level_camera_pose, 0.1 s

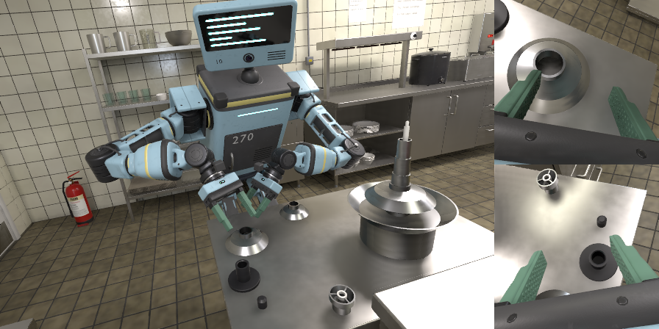R -58 390 630, 48 72 -50, -71 -1 -70, 76. L -36 477 828, -62 70 -34, -47 2 88, 81. Base. Camera 568, -4 35 93, 99 10 0
R486598407548572450429499430076 L491619457438570466453502588081 B500500500

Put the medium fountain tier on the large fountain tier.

R486598408 L491619454437570466453501588081
